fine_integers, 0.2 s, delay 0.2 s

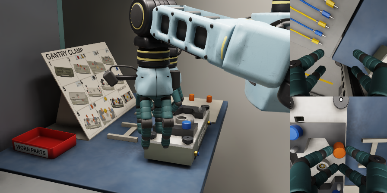R 348 40 103, 3 -6 -100, 99 -12 4, 19, tips 19 -16 130, 19 19 131, -19 7 127, -19 -8 127. L 328 318 148, 0 0 -100, 34 -94 0, 52, tips 18 34 131, 19 -34 131, -19 -34 131, -19 34 131. Base. Camera 225 847 370, 21 -94 -26, -98 -22 0
34815,3964,10260,22987,20403,-295,1878,1914,-1609,12954,1857,1889,13054,-1857,652,12662,-1857,-767,12666,32753,31791,14782,30930,5377,20,5207,1842,3395,13110,1857,-3432,13104,-1857,-3418,13108,-1857,3381,13079,0,0,0

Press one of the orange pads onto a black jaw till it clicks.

35061,2843,13379,23056,20275,-390,3268,1912,-2373,13158,1857,2434,13152,-1857,2231,13087,-1857,-2182,13087,32790,31794,14794,30947,5376,8,5220,1843,3409,13111,1857,-3407,13101,-1857,-3414,13103,-1857,3481,13076,14,6,-1
